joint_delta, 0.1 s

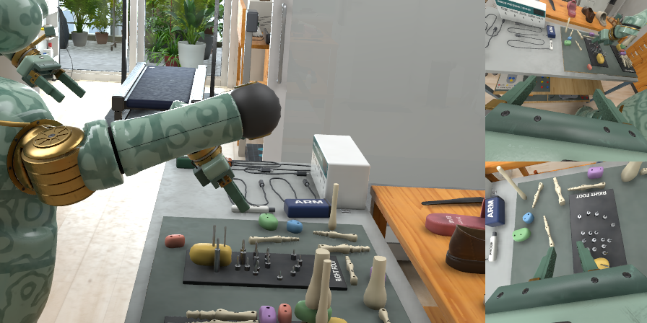R joints 121 35 -115 115 -146 108 85, 535 -215 130, 46 -37 -81, -62 -78 1, 40. L joints 51 79 -16 116 -82 80 -46, 462 284 278, 38 -73 -57, -85 -51 9, 110. Torso joints 271. Base. Camera -525 -1144 635, 72 63 -28, 67 -74 6

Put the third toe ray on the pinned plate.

R440484500405478418467500 L500500500500501500499500 B500500500
